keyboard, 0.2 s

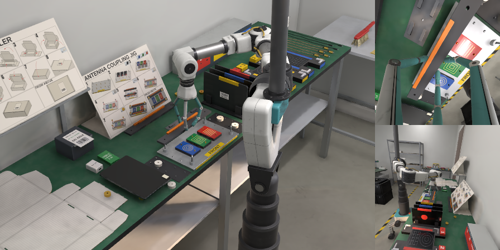R -6 1301 1976, 1 100 -1, 79 -1 -62, 45, tips 0 -35 200, 22 14 199, -22 13 199. Base. Camera 1368, 0 55 84, 100 0 0

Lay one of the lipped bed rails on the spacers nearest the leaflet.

> f1 k1 l1 x15
